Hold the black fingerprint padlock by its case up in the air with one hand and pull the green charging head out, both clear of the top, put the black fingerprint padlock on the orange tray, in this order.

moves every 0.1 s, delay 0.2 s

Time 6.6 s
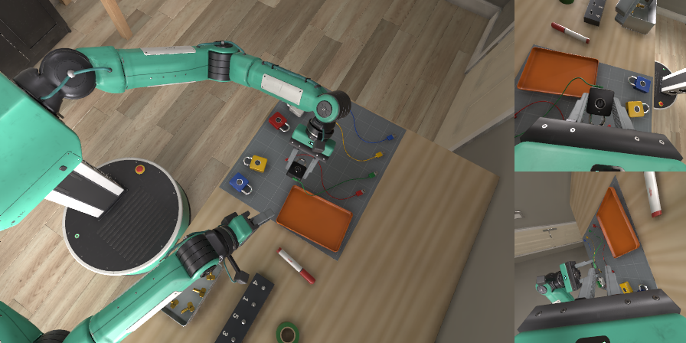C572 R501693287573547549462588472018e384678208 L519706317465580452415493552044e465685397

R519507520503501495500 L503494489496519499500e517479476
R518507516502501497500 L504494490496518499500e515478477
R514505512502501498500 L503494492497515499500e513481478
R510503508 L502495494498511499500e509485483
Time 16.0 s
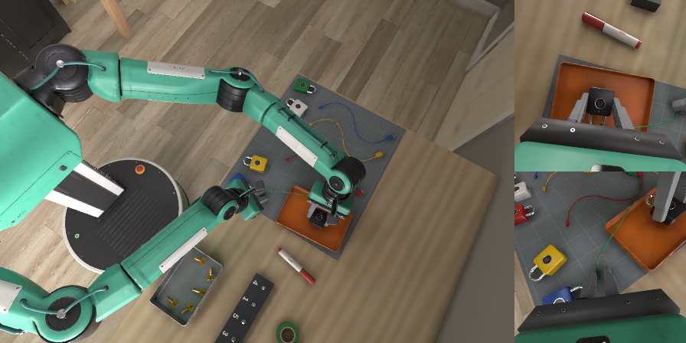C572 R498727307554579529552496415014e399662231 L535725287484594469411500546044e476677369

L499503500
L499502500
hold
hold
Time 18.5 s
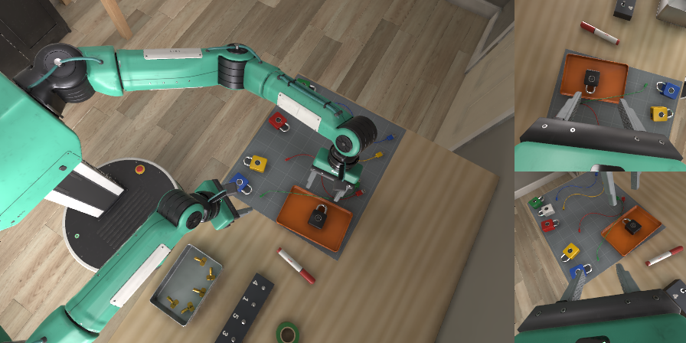C572 R483695296554579529552496415060e391642211 L535700301484594469411500546070e476668381

hold
hold
hold
hold
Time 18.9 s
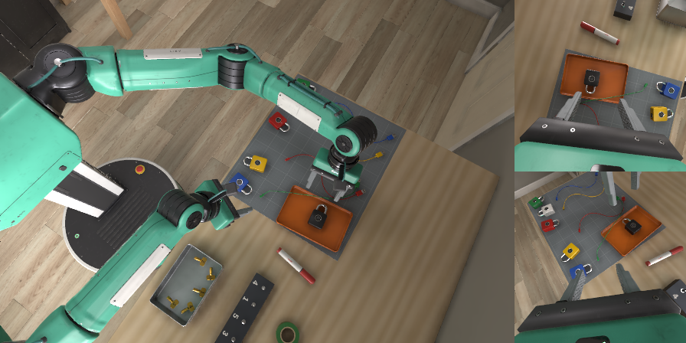C572 R483695296554579529552496415060e391642211 L535700301484594469411500546070e476668381

done
